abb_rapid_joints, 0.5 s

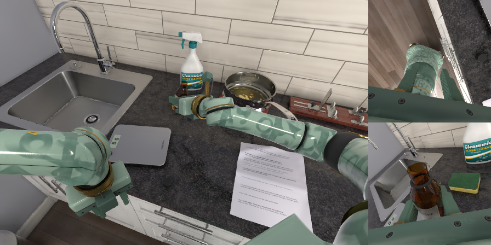R joints 32 47 -46 105 18 -46 -99, 587 -244 150, 90 18 -39, 8 -97 -25, 40. L joints 102 14 -119 115 108 -74 127, 334 38 115, 0 1 -100, 13 -99 -1, 44. Torso joints 452. Camera 106 -35 580, 62 -30 -72, -43 -90 0
T_ROB_R: MoveAbsJ [32.3,46.9,-45.6,105.5,17.6,-46.2,-99.3], vmax, fine, tool0;
T_ROB_R: g_MoveTo 40.0;
T_ROB_L: MoveAbsJ [101.9,14.1,-118.6,114.6,107.9,-74.0,127.3], vmax, fine, tool0;
T_ROB_L: g_MoveTo 44.2;
Set_torso [451.7];

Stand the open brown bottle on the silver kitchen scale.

T_ROB_R: MoveAbsJ [35.0,35.0,-57.1,96.4,1.3,-37.3,-109.7], vmax, fine, tool0;
T_ROB_R: g_MoveTo 29.9;
